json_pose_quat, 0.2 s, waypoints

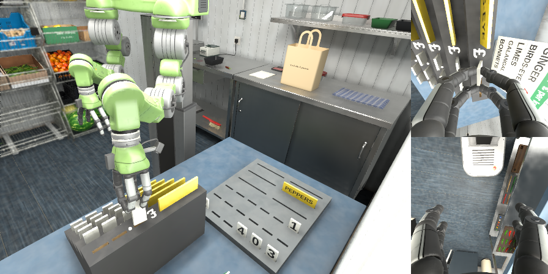R 314 -49 162, 0 0 -100, 0 100 0, 126, tips 18 -74 147, 18 74 147, -18 74 147, -18 -74 147. L 564 487 241, 19 20 -96, 23 94 24, 0, tips 19 7 146, 18 -9 146, -18 -5 145, -18 5 145. Base. Camera 814 840 678, -72 -46 -52, -56 83 4
{"right": {"position": [0.314, -0.049, 0.162], "rotation": [0.001, 0.000, 1.000, 0.001], "gripper": 0.126, "thumb": [0.018, -0.074, 0.147], "index": [0.018, 0.074, 0.147], "middle": [-0.018, 0.074, 0.147], "ring": [-0.018, -0.074, 0.147]}, "left": {"position": [0.564, 0.487, 0.241], "rotation": [0.084, 0.125, 0.982, 0.114], "gripper": 0.000, "thumb": [0.019, 0.007, 0.146], "index": [0.018, -0.009, 0.146], "middle": [-0.018, -0.005, 0.145], "ring": [-0.018, 0.005, 0.145]}, "base": [0.000, 0.000, 0.000]}

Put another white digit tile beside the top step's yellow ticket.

{"right": {"position": [0.314, -0.048, 0.162]}, "left": {"position": [0.572, 0.497, 0.235], "rotation": [0.042, 0.120, 0.991, 0.039], "thumb": [0.019, -0.011, 0.137], "index": [0.018, 0.017, 0.132], "middle": [-0.018, 0.017, 0.133], "ring": [-0.018, -0.017, 0.132]}}
